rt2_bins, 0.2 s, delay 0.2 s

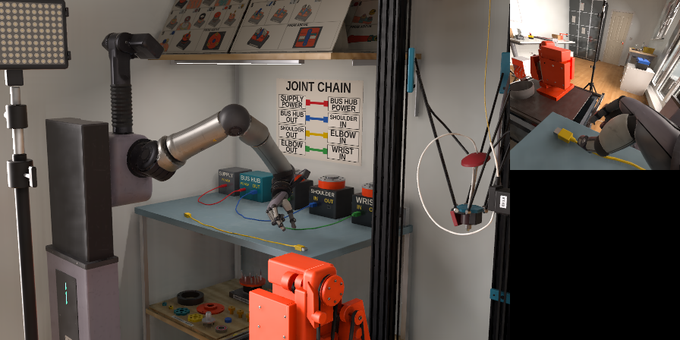R 305 -474 923, -2 -62 -79, -100 3 0, 16, tips 13 19 105, 13 60 106, 6 37 62, -8 34 55. Base. Camera -1001 -1725 1401, 67 72 -17, 73 -68 0

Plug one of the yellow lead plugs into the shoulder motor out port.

0 129 117 115 128 128 130 204 128 128 128 128 128 128 128 128 128 128 128 128 128 128 128
